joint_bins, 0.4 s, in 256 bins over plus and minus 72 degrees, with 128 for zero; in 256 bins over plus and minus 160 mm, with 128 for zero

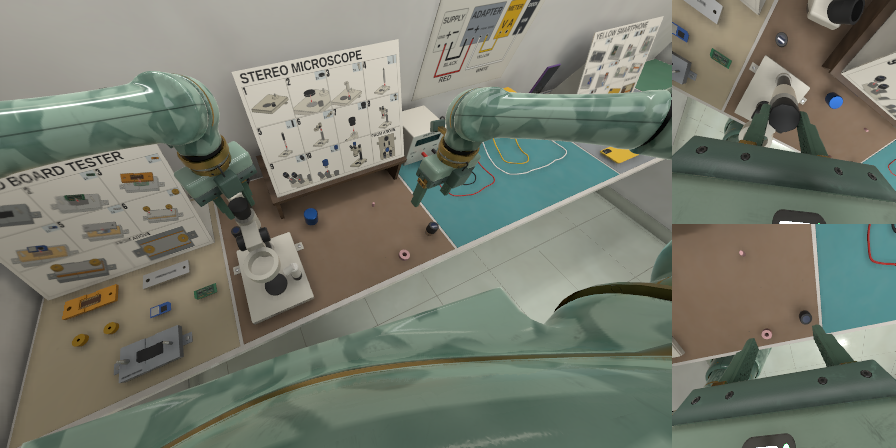R joints 95 71 -103 119 110 -92 68, 398 -338 177, 0 0 -100, 13 -99 0, 77. L joints 99 29 -97 105 121 -100 136, 450 96 232, 1 0 -100, 48 -88 0, 38. Torso joints 336. Base. Camera 132 -20 606, 50 -15 -85, -28 -96 0

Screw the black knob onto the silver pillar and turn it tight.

128 128 128 128 128 128 128 178 117 129 141 128 127 114 49 1 127 128 128 128
